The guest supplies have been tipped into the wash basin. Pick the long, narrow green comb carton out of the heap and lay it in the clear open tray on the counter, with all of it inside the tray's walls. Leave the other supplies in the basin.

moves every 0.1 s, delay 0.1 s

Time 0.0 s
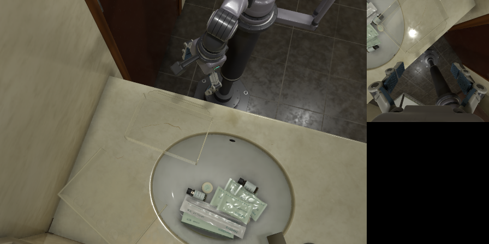C573 R508674334484599503448489585106

hold
R501503494499502500500
R501507485497504499500
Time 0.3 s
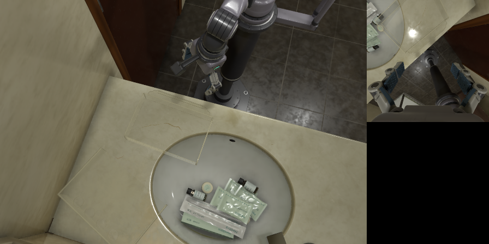C573 R508674334484599503449489585106

R502512474494506499500
R503516465492509499500
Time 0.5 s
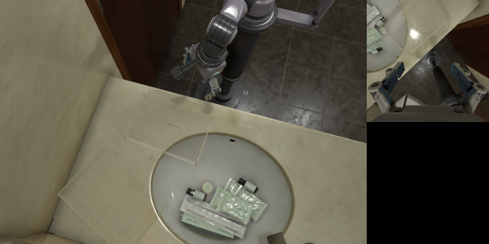C573 R508676329485599500452492587106

R504520458491511498500
R504521453490512497500
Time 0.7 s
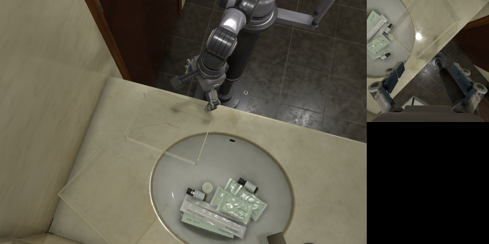C573 R509682318486599494461500592106

R504522451490513497500
R504522451489513498460
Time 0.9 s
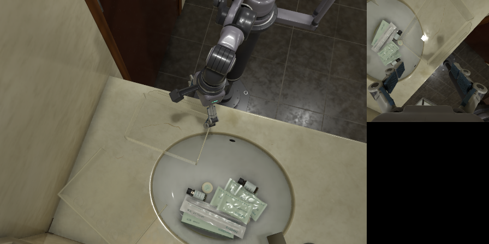C573 R510685310487599489468506594106

R504522451489512498460
R504522451489512498460
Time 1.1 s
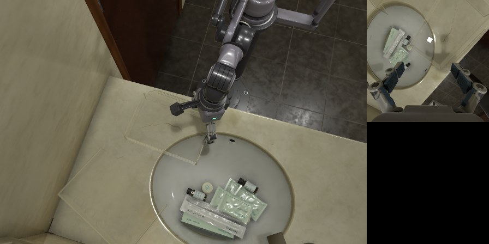C573 R511692297487597481480516597093

R504522451489513498460
R504522451489513498460
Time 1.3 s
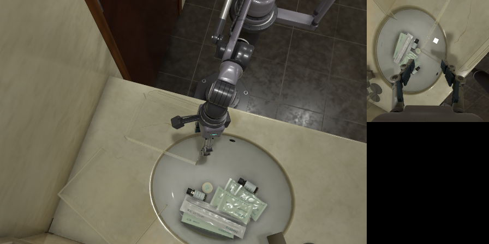C573 R512695288487596476487522597058

R503522451489513498463
R504523452489512498500
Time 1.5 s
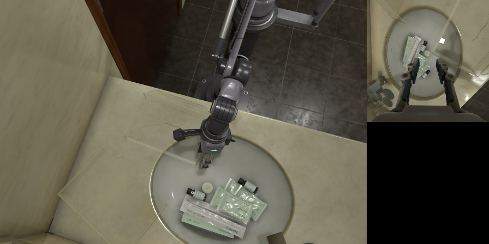C573 R513702275485594468500532595019

R503525453490512498500
R502528454491511498500
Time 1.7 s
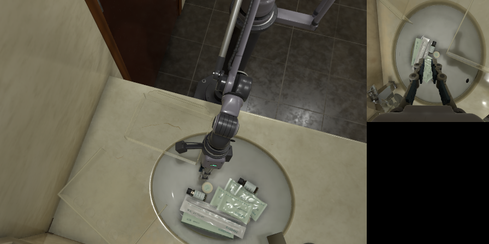C573 R513706267484592464506537593016

R501532458492510498500
R500536461492508499500
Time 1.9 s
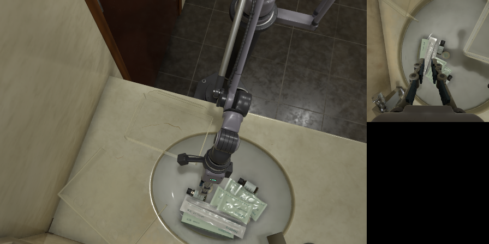C573 R513712257483590460515543589016

R499540466494507499500
R497544471495505499500
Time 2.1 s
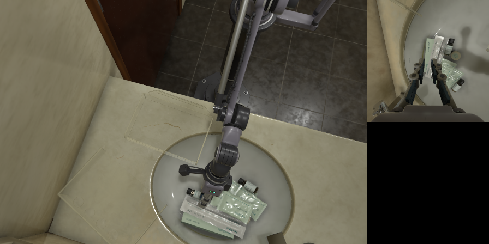C573 R513721249481588456520548586016

R497543477497503500500
R497539484498502500500
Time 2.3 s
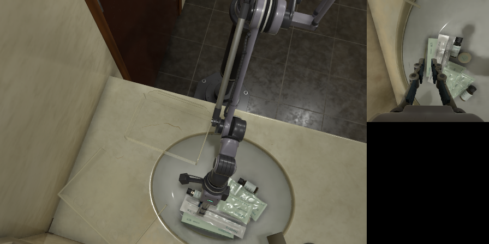C573 R513731243480586454524550583016

R497532489
R497524493
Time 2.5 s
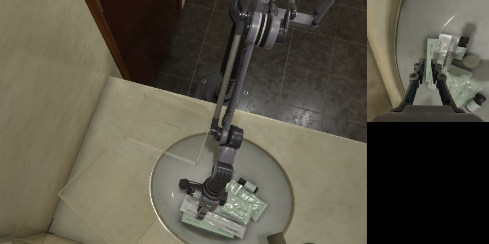C573 R512739240479586453525551582016

R498514496
R499505499
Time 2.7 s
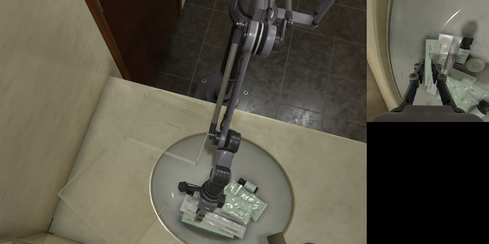C573 R512743238479586453525551582016

R500501500
hold
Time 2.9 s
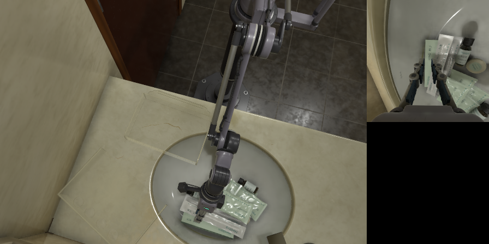C573 R511744238479586453525551582016

hold
R499503497500501499500
R496510493499501499500
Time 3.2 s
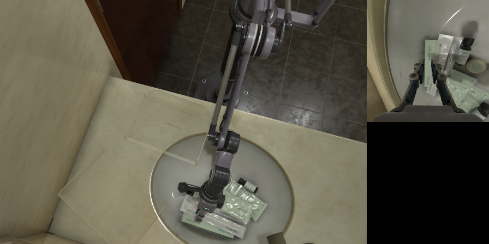C573 R511745238479586453525551582016

R494514490
R494515490499500499500
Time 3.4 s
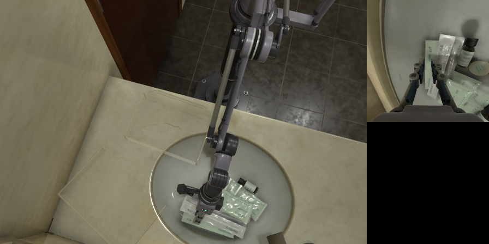C573 R510747236480586453526551582016

R495514491
R496510494
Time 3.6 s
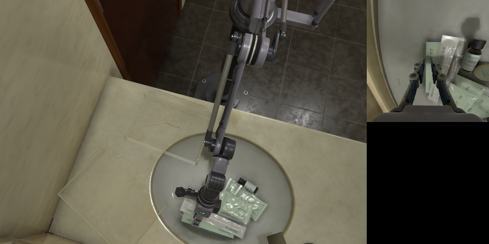C573 R509751234480586452526552582016

R499507498
R501505502500500500515
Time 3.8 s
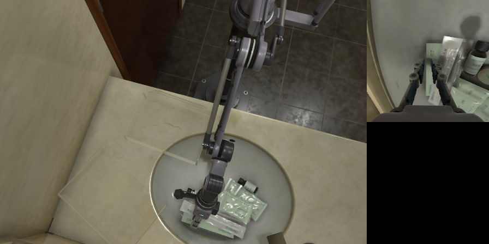C573 R509753233480586452526552582016

R502504505
R502504506500500500537
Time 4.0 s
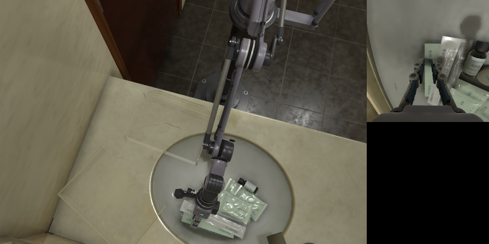C573 R509753234480586452526552581022

R502504507
R502505506
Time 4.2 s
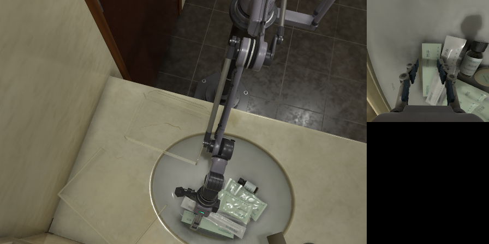C573 R509754236480585452526552581054

R501505504
R500505500
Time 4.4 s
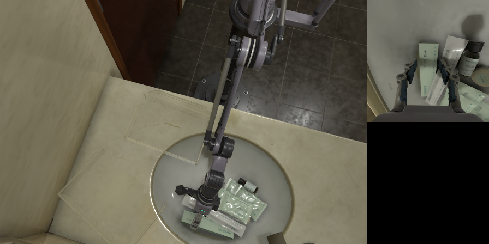C573 R510755236480585452526552581054

R499505498
R499505497
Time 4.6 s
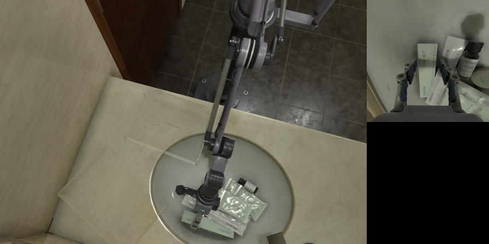C573 R510757236480586452526552581054

R499504497
R499502498
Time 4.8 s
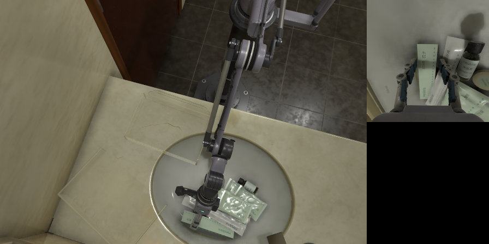C573 R509757236480586452526552582054

hold
R500500500500500500485
